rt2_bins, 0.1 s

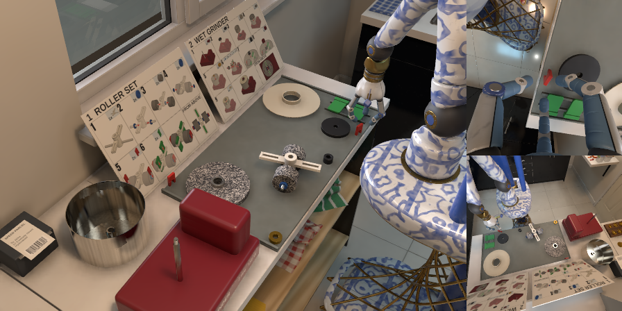R 305 -143 943, 0 0 -100, 96 -27 0, 44, tips 0 -30 147, 26 15 147, -26 15 147. Base. Camera -33 1182 1961, 39 -63 -67, -84 -54 1

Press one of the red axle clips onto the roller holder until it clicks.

0 128 128 128 128 128 128 177 128 128 128 128 128 128 128 128 128 128 128 128
